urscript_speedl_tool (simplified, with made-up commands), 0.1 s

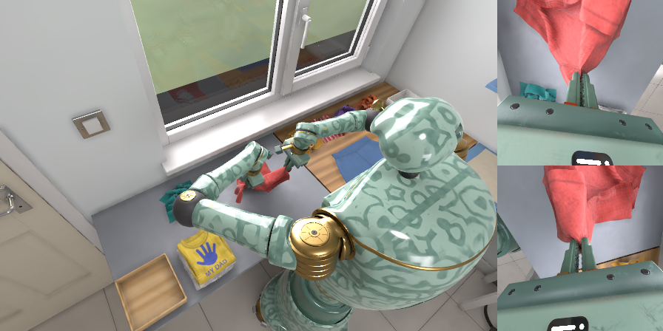R 202 862 669, -14 99 6, -51 -13 85, 7. L 42 875 586, -4 99 12, 48 13 -87, 3. Base. Camera 1049, 4 79 61, 100 -5 0

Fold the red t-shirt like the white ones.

right: speedl(in_tool([0.017, 0.106, -0.133, -0.17, 0.02, -0.13]), a=5)
right: rq_move(243)
left: speedl(in_tool([-0.001, -0.086, -0.131, 0.15, 0.02, -0.15]), a=5)
left: rq_move(255)
set_base([0.000, 0.000, 0.00])
